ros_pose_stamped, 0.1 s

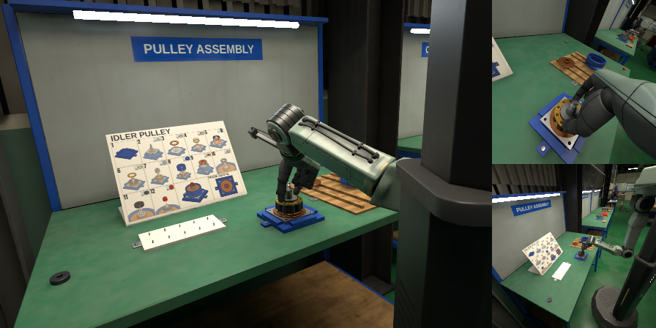R 420 264 70, 17 26 -95, 84 -54 0, 31, tips 21 22 148, 20 91 150, 8 54 77, -13 52 68. Base. Camera -370 215 352, 95 20 -23, 19 -98 -7
pose: {position: {x: 0.4205, y: 0.2639, z: 0.0698}, orientation: {x: -0.867, y: -0.473, z: -0.138, w: 0.073}}
gripper: {position: 0.0314}
thumb: {thumb_x: 0.0208, thumb_y: 0.0217, thumb_z: 0.1484}
index: {index_x: 0.0199, index_y: 0.0909, index_z: 0.1502}
middle: {middle_x: 0.0078, middle_y: 0.0536, middle_z: 0.0767}
ring: {ring_x: -0.0134, ring_y: 0.0517, ring_z: 0.0681}
base: {forward: 0.0000, left: 0.0000, turn_left: 0.000}

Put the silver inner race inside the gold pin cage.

pose: {position: {x: 0.4203, y: 0.2640, z: 0.0677}, orientation: {x: -0.867, y: -0.473, z: -0.137, w: 0.072}}
gripper: {position: 0.0478}
thumb: {thumb_x: 0.0197, thumb_y: 0.0103, thumb_z: 0.1484}
index: {index_x: 0.0199, index_y: 0.1013, index_z: 0.1492}
middle: {middle_x: 0.0078, middle_y: 0.0535, middle_z: 0.0840}
ring: {ring_x: -0.0133, ring_y: 0.0485, ring_z: 0.0764}
base: {forward: -0.0001, left: 0.0000, turn_left: 0.000}
